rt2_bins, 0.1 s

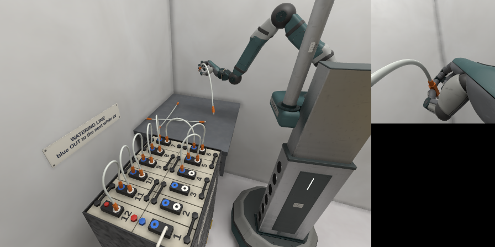R 282 624 1165, -7 95 -31, 73 26 64, 1, tips 18 35 105, 19 58 108, 7 46 62. Base. Camera -823 465 1479, 82 18 -54, 21 -98 -1

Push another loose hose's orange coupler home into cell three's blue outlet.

0 128 128 128 128 128 128 255 128 128 128 128 128 128 128 128 128 128 128 128
